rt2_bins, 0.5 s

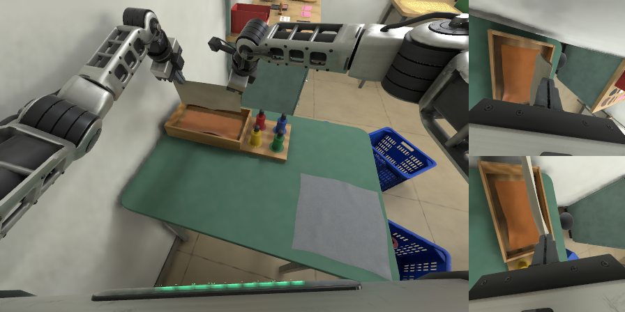R 637 -16 205, 51 20 -84, 85 -27 45, 2. L 692 163 203, 43 -14 -89, 85 -27 45, 2. Base. Head -2 54. Camera 115 -2 541, 59 -2 -81, -3 -100 0

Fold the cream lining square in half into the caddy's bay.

0 128 128 128 128 128 128 250 128 128 128 128 128 128 254 140 128 128 128 128
